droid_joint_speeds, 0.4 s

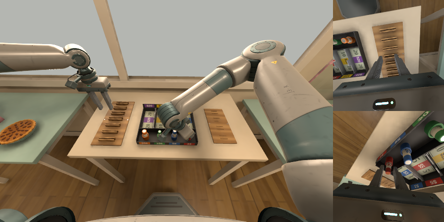R joints 100 12 -114 129 -100 97 -6, 456 -117 74, 27 -42 -86, 83 55 -1, 36. L joints 118 54 -120 112 103 -78 52, 555 326 167, 0 0 -100, 1 100 0, 44. Torso joints 681. Base. Head 0 47. Camera 136 2 586, 68 0 -73, 0 -100 0

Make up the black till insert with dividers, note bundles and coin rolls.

[0.06, 0.02, 0.06, 0.03, 0.07, 0.01, -0.01, 0.72, 0.00, 0.00, 0.00, 0.00, 0.00, 0.00, 0.00, 0.66, 0.000, 0.000, 0.000, 0.000, 0.00, 0.00]
